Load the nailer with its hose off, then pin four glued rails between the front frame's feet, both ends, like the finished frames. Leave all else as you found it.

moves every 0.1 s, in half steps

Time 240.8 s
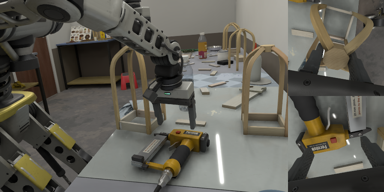C517 R517572407509598519412500547088e468485350 L490521443500600500412500547043e459433499

Re488554480
Re486556484 Le502504504
Re486556486
Re486556490
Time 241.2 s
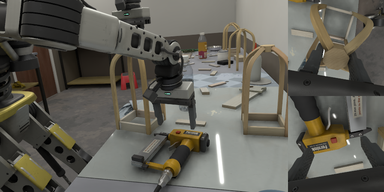C517 R517572407510598519412500547088e465497346 L490522443500600500412500547043e459434500

Re486558496
Re484560500
Re484558504
Re484556508
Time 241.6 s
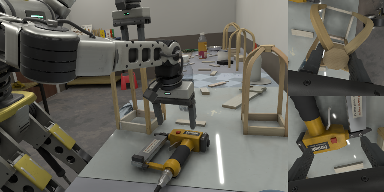C517 R517572407509598519412500547088e462509345 L490521443500600500412500547043e459434500

Re484556512
Re484556516 L500500500
Re484556522
Re484554526
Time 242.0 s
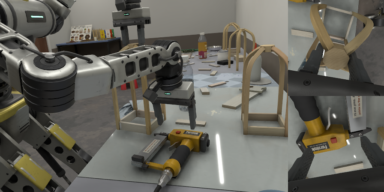C517 R517572407509598519412500547088e458521349 L490522443500600500412500547043e459434500

Re482552530
Re482550534
Re484548538
R502500502e484546542
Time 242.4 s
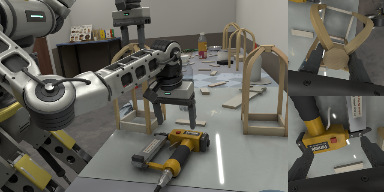C517 R517572407509598519412499547088e454532355 L490522443500600500412500547043e459434500

Re484542548
R500500500e484540550
Re484536552
Re484532556
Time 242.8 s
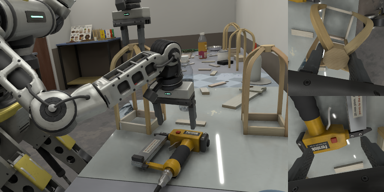C517 R517572407509598519412499547088e450541366 L490522443500600500412500547043e459434500

R500500502498500498460e484526558
R500500504502500492460e478526536 L500506500
R500500506506498482466 L500514500
R498502508510498470500 L500518498
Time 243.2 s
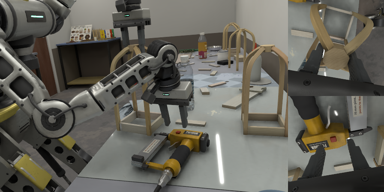C517 R517572408516597521411504546042e446547373 L490523443500600500412500547043e460435499

R496504510512498464500 L500520498500500500527
R496510510510498468500
R498516508508498476500 L500504500
R500522504504498486500
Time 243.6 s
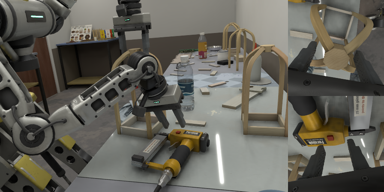C517 R516574410536589528414521546042e434553370 L490526443500600500412500547070e461436499

R500526502502500494500
R500520502 L500486500
R500508500500500500488 L500466500
R498500500 L500450500
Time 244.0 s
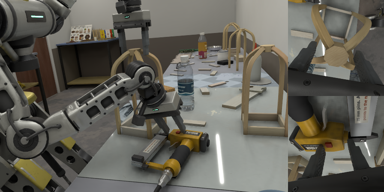C517 R516578410539587529414523546040e431554370 L490522443500600500412500547070e459435499

R496500502500500500476 L500446500
L498452500
R496500502 L500460500
L500474500
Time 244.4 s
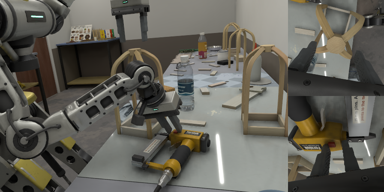C517 R516578410539587529414523546023e431555370 L490512443500600500412500547070e456432502

R496500502
R498500502500500500490
R498500502500500500519
hold
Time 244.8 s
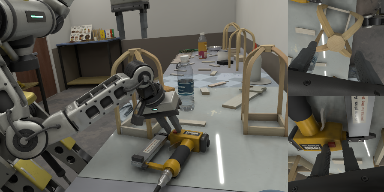C517 R515578410539588529414523546025e431555370 L490511443500600500412500547070e456431502

hold
hold
R500500500500500500530
R500482496500502502500
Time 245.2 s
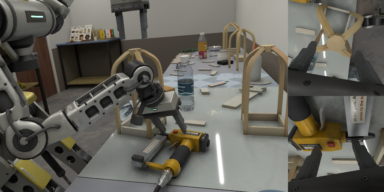C517 R515578411539588529414523546071e431555370 L490511443500600500412500547070e456431502

R500460490498502504500
R506444468492502514500
R510442444486504524500
R510450440486504526500e564456480
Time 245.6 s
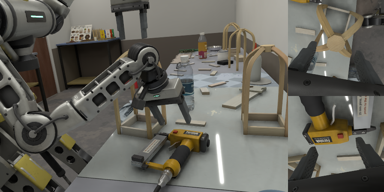C517 R516567404530592523413517546072e439550369 L490511443500600500412500547070e456431502

R506462454490502522500
R502478472494502512500
R500492490
hold
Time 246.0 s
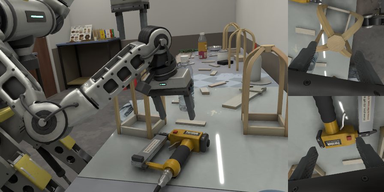C517 R517562397521596518412510547072e446545367 L490511443500600500412500547070e456431502

hold
hold
hold
hold
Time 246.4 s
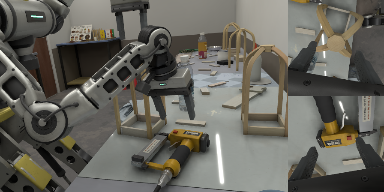C517 R517562397521596518412511547072e446545367 L490511443500600500412500547070e456431502

hold
hold
hold
hold
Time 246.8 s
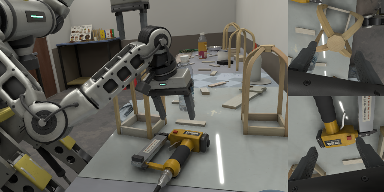C517 R517562398521596518412511547072e446545367 L490511443500600500412500547070e456431502

done
